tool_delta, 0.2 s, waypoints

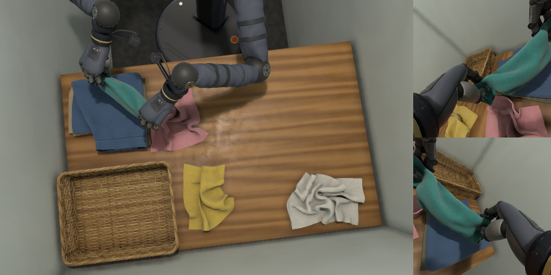R -339 971 291, -12 97 -21, -46 -24 -85, 3, tips 17 44 122, 23 62 126, 3 61 126, -13 53 122, -27 54 109. L -181 971 162, -18 97 -16, 73 24 64, 3, tips 25 -44 121, 19 -66 127, 5 -59 126, -12 -54 122, -28 -55 109. Base. Camera 1169, 0 100 10, 100 0 0

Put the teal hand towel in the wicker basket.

R501500500500500500497t504535478i497472488m502485493r500499499l500500500 L498501500500500500497t497467479i500532487m501512494r500500500l500500500 B500500464
